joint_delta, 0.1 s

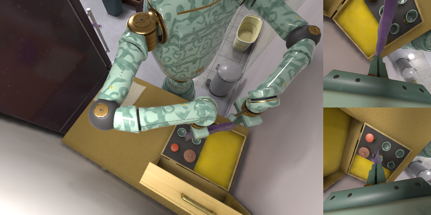R joints 90 55 -93 122 -132 103 -35, 398 -233 240, 6 -3 -100, -94 33 -7, 2. L joints 89 4 -91 81 114 -104 1, 464 -44 238, 8 -1 -100, -94 34 -8, 2. Torso joints 408. Base. Camera 462 -414 880, -33 18 -93, 53 85 -2

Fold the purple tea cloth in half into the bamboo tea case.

R511458492408508462378503 L506513492497476520567503 B500500500
